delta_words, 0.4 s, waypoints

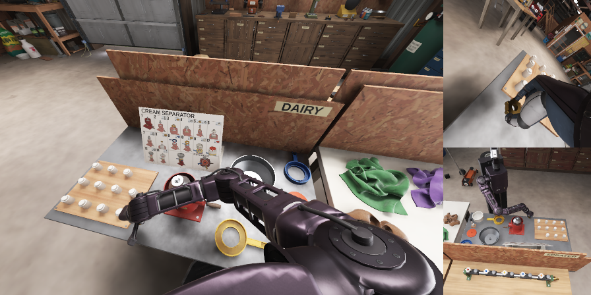R -323 612 147, 0 100 1, -98 0 21, 16, tips 13 18 104, 13 56 105, 5 37 56, -8 35 50, -18 34 45. Base. Head -18 50. Camera 680, 0 77 64, 100 0 0

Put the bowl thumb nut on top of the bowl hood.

R right 24 up 58 away 15 ccw 17 close 15t500511498i501489497m500501498r499501498l500500498
